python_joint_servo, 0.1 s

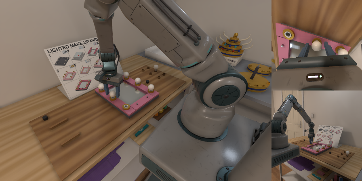R joints -36 45 -41 118 51 37 30, 501 25 71, 0 0 -100, 94 33 0, 52. Torso joints 540. Base. Camera 19 410 534, 52 -62 -59, -77 -64 0
arm.servo_j([-0.627, 0.778, -0.716, 2.060, 0.888, 0.641, 0.529])
arm.gripper.move(0.052)
torso.move(0.540)
base.move(0.000, 0.000, 0.000)

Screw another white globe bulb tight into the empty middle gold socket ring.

arm.servo_j([-0.534, 0.729, -0.595, 2.062, 0.767, 0.577, 0.123])
